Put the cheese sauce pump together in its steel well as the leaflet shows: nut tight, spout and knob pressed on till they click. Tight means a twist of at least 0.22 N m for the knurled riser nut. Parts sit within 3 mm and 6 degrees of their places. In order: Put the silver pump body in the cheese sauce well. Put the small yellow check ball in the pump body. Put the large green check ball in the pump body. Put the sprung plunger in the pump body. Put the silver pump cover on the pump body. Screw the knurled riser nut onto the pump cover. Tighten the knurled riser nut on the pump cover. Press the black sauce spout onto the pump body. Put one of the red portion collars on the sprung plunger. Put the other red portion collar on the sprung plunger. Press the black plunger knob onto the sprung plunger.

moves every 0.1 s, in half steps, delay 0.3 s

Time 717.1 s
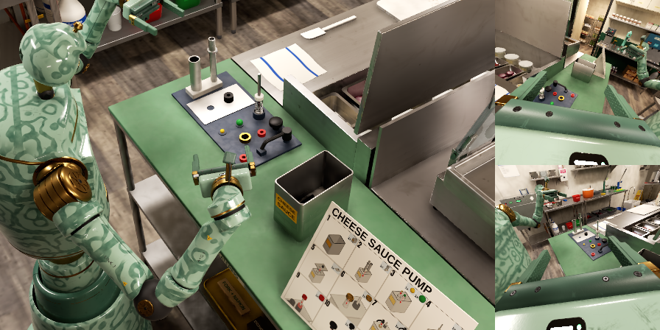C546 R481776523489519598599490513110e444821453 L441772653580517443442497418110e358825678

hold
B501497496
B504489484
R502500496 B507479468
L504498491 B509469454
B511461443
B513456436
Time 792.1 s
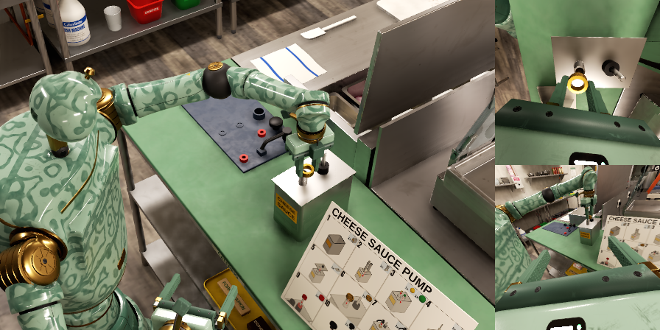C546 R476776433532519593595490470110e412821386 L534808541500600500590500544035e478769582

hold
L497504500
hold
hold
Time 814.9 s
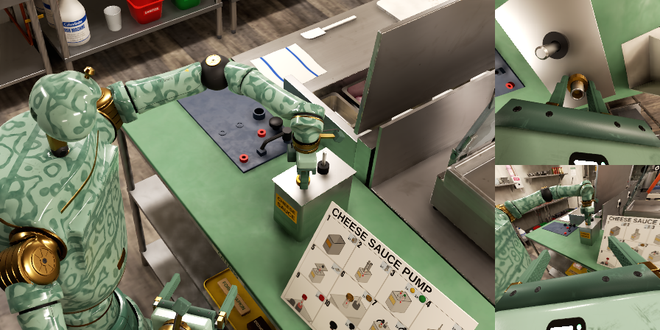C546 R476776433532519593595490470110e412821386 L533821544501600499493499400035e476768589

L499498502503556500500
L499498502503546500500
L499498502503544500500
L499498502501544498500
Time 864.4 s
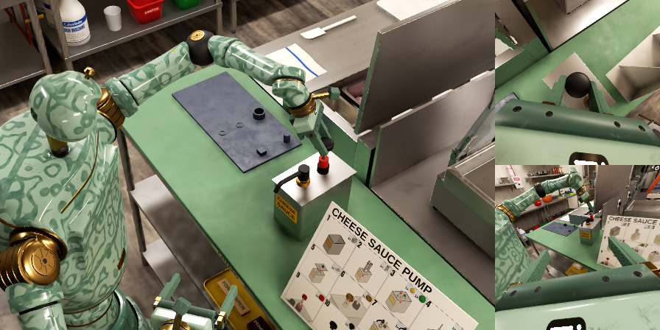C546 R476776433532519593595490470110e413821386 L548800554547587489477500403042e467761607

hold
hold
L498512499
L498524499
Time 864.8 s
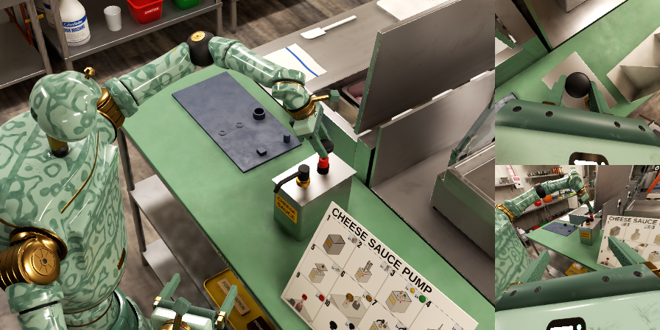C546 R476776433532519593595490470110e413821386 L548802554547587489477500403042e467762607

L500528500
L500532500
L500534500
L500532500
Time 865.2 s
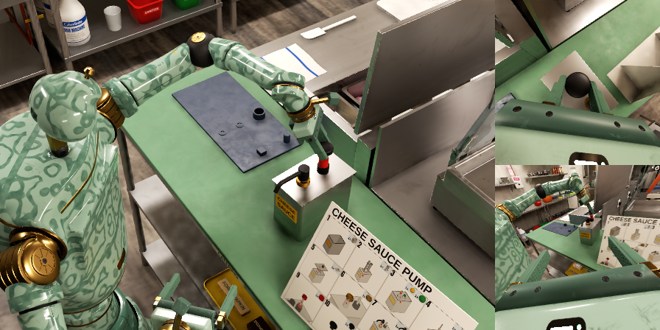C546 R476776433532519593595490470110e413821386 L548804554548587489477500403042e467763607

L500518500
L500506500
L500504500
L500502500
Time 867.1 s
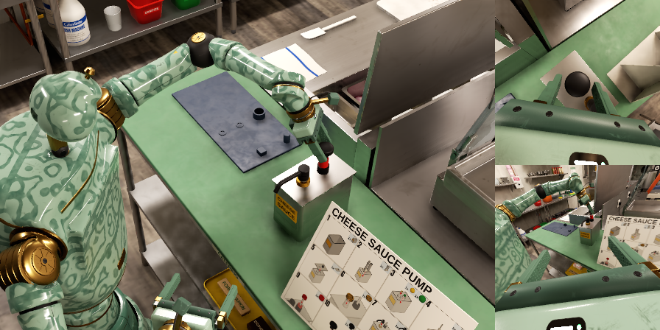C546 R476776433532519593595490470110e413821386 L547803554547587488477500403059e467763607

L430448509
L444468507
L460482504
L479492502
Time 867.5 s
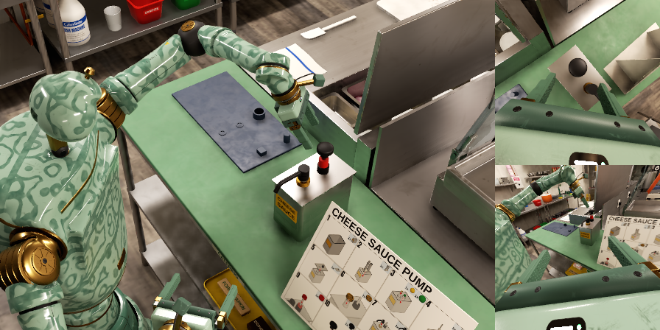C546 R476776433532519593595490470110e413821386 L536790556548587488477500403080e461757613

hold
hold
hold
hold
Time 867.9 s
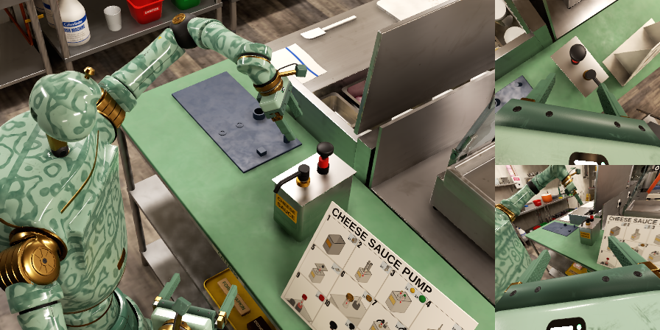C546 R476776433532519593595490470110e413821386 L527785557548587488477500403080e456755617

hold
hold
hold
hold
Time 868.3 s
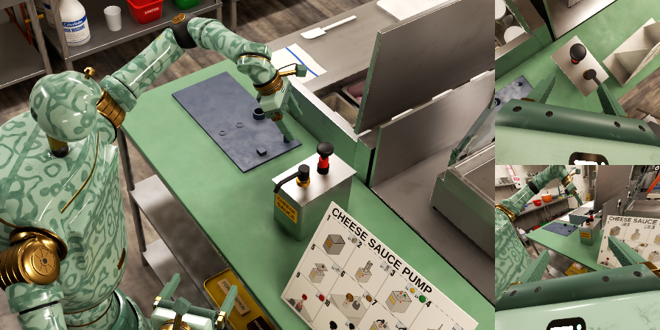C546 R476776433532519593595490470110e413821386 L527785557547587488477500403080e456755617

hold
hold
hold
hold
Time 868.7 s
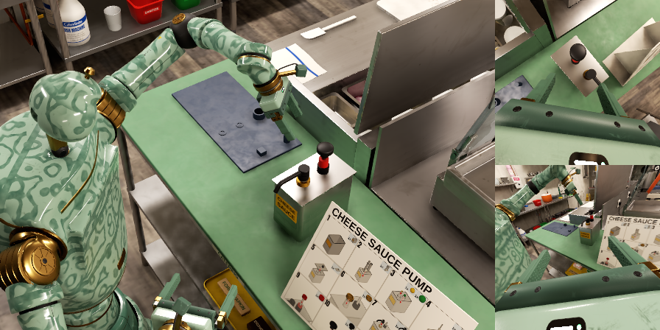C546 R476776433532519593595490470110e413821386 L527785557547587488477500403080e456755617

done
